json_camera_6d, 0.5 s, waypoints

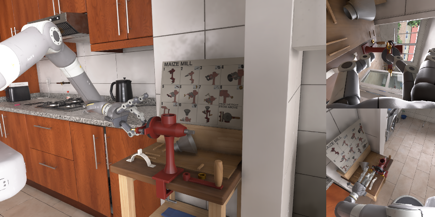R -91 70 959, 82 33 -47, 10 -89 -45, 30, tips 0 -28 176, 30 123 158, 0 26 178, -30 125 157. Base. Camera 389, -4 -98 -18
{"arm": {"position": [-0.091, 0.070, 0.959], "rotation": [0.567, -0.323, 0.758, 0.095, -0.888, -0.450], "gripper": 0.030, "thumb": [0.000, -0.028, 0.176], "index": [0.030, 0.123, 0.158], "middle": [0.000, 0.026, 0.178], "ring": [-0.030, 0.125, 0.157]}, "base": [0.000, 0.000, 0.000]}

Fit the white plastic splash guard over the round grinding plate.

{"arm": {"position": [-0.099, 0.089, 0.954], "rotation": [0.382, 0.077, 0.921, 0.588, -0.789, -0.178], "gripper": 0.030, "thumb": [0.000, -0.027, 0.176], "index": [0.030, 0.125, 0.157], "middle": [0.000, 0.026, 0.178], "ring": [-0.030, 0.125, 0.157]}, "base": [0.000, 0.000, 0.000]}
